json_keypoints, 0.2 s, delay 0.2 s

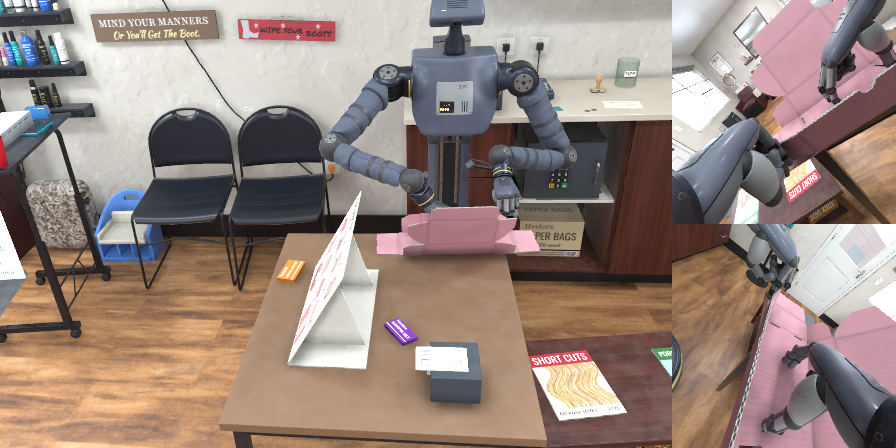R 493 -41 816, 2 1 -100, 21 98 1, 84, tips 15 -4 124, 23 96 125, 6 95 125, -10 40 66, -22 39 60. L 416 135 836, 32 1 -95, -95 -4 -32, 0, tips 21 -44 80, 18 -47 124, 6 -44 75, -10 -40 66, -22 -39 60. Base. Camera 2164 -158 1828, -86 -12 -49, -10 99 -6
{"right": {"points": [490.6, -42.6, 936.3, 481.6, -92.4, 815.6, 504.0, 9.6, 817.1], "thumb": [14.8, -3.9, 124.4], "index": [23.4, 96.3, 124.9], "middle": [6.5, 94.7, 125.0], "ring": [-10.0, 40.0, 66.0], "little": [-21.7, 39.4, 59.7]}, "left": {"points": [378.2, 134.0, 950.3, 406.5, 135.1, 833.3, 425.5, 135.8, 839.6], "thumb": [20.9, -44.2, 80.3], "index": [17.8, -47.2, 124.4], "middle": [6.5, -44.0, 74.8], "ring": [-10.0, -39.9, 66.0], "little": [-22.2, -38.9, 59.8]}, "base": [0.0, 0.0, 0.000]}

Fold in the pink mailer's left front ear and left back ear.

{"right": {"points": [492.1, -43.2, 923.2, 481.2, -95.2, 803.3, 503.9, 8.0, 803.0], "thumb": [14.7, -0.9, 125.2], "index": [23.3, 96.4, 124.8], "middle": [5.5, 103.1, 126.2], "ring": [-10.1, 40.3, 66.5], "little": [-21.2, 39.6, 60.0]}, "left": {"points": [423.0, 110.4, 959.6, 450.9, 111.4, 842.5, 469.8, 112.1, 848.7], "thumb": [21.4, -44.4, 80.4], "index": [16.8, -48.3, 124.4], "middle": [6.5, -44.0, 74.7], "ring": [-9.9, -39.9, 65.9], "little": [-22.5, -39.1, 60.1]}, "base": [-0.1, 0.0, 0.000]}
